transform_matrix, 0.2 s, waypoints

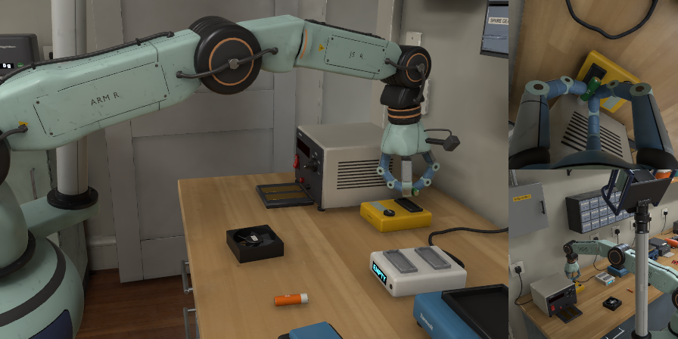R 389 615 61, 10 11 -99, -65 -74 -15, 10, tips 0 -19 133, 8 6 131, -8 6 131. Camera 642 -308 417, -53 79 -32, 83 55 0
matrix: 0.753 -0.651 0.098 0.389 -0.658 -0.745 0.113 0.615 -0.001 -0.149 -0.989 0.061; gripper: 0.010; thumb: 0.000 -0.019 0.133; index: 0.008 0.006 0.131; middle: -0.008 0.006 0.131

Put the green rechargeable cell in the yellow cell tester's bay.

matrix: 0.758 -0.644 0.097 0.390 -0.652 -0.750 0.113 0.615 0.000 -0.149 -0.989 0.044; gripper: 0.000; thumb: 0.000 -0.016 0.131; index: 0.007 0.004 0.130; middle: -0.006 0.003 0.130
